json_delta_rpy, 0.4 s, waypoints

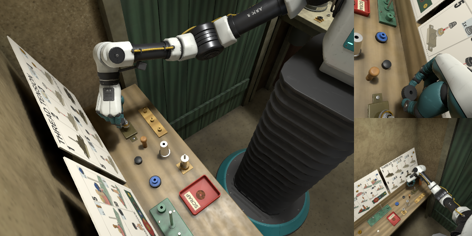R 537 -455 123, 1 0 -100, 70 71 0, 12, tips 15 27 124, 15 64 125, 7 45 63, -10 42 56, -22 42 51. Base. Camera 727 17 774, -41 -43 -80, -71 71 -1

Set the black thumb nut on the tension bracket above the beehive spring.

{"arm": {"position": {"x": -25.3, "y": -31.3, "z": -6.4}, "rotation": {"roll": 0.0, "pitch": 0.4, "yaw": 14.6}, "grip": 0.00, "thumb": {"thumb_x": 1.0, "thumb_y": 12.6, "thumb_z": -2.9}, "index": {"index_x": 1.4, "index_y": -12.0, "index_z": -2.9}, "ring": {"ring_x": 0.0, "ring_y": -0.1, "ring_z": 0.5}, "little": {"little_x": 0.5, "little_y": 0.0, "little_z": -0.2}}, "base": {"forward": 0.1, "left": -0.2, "turn_left": 0.0}}
